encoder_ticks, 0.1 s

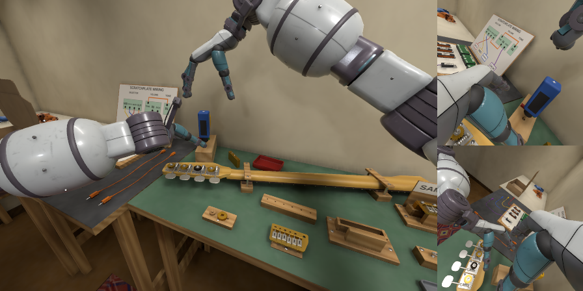R joints 136 24 -65 74 104 -85 -17, 816 24 315, -1 0 -100, 29 96 0, 119, tips 21 -14 152, 30 130 154, 6 130 155. L joints 119 49 -78 116 31 -71 138, 863 99 143, 57 -59 -57, -72 -70 0, 119, tips 21 14 152, 30 -130 154, 6 -130 154. Torso joints 270. Base. Head -1 26. Camera 273 -1 399, 90 -1 -44, -1 -100 0
3599,2319,1306,2892,3227,1082,1849,119,21,-14,152,30,130,154,6,130,155,3405,2600,1164,3373,2400,1237,3613,119,21,14,152,30,-130,154,6,-130,154,270,0,0,2048,2040,2342

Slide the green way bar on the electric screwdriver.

3598,2319,1306,2892,3226,1082,1849,119,21,-14,152,30,130,154,6,130,155,3405,2600,1164,3373,2400,1236,3612,119,21,13,152,30,-130,154,6,-130,154,270,0,0,2048,2041,2342
